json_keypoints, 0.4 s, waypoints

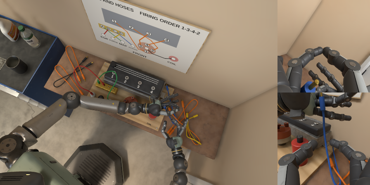R 645 -260 162, 64 77 -1, 75 -63 22, 23, tips 0 -21 145, 23 103 129, 0 19 147, -23 103 129. L 707 -245 267, 53 -81 27, -78 -33 53, 0, tips 0 6 144, 23 -91 138, 0 -9 146, -23 -90 138. Base. Camera 404 -226 1309, 23 18 -96, 61 -79 0
{"right": {"points": [568.0, -351.5, 163.2, 629.1, -246.2, 157.0, 661.1, -272.9, 166.2], "thumb": [0.0, -21.1, 145.0], "index": [23.0, 102.6, 129.0], "middle": [0.0, 19.3, 146.6], "ring": [-23.0, 102.8, 128.6]}, "left": {"points": [643.1, -148.1, 234.7, 698.8, -248.1, 272.2, 714.3, -241.4, 261.5], "thumb": [0.0, 6.2, 144.4], "index": [23.0, -91.0, 138.1], "middle": [0.0, -8.6, 146.0], "ring": [-23.0, -90.4, 138.0]}, "base": [0.0, 0.0, 0.000]}

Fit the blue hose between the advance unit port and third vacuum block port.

{"right": {"points": [608.9, -307.3, 163.4, 670.1, -202.1, 157.2, 701.8, -228.6, 166.3], "thumb": [0.0, -21.2, 145.4], "index": [23.0, 102.0, 129.3], "middle": [0.0, 19.7, 146.5], "ring": [-23.0, 102.8, 128.5]}, "left": {"points": [643.1, -148.0, 234.9, 698.7, -248.1, 272.3, 714.3, -241.4, 261.6], "thumb": [0.0, 4.0, 143.2], "index": [23.0, -90.1, 137.9], "middle": [0.0, -5.5, 144.7]}, "base": [0.0, -0.1, 0.000]}
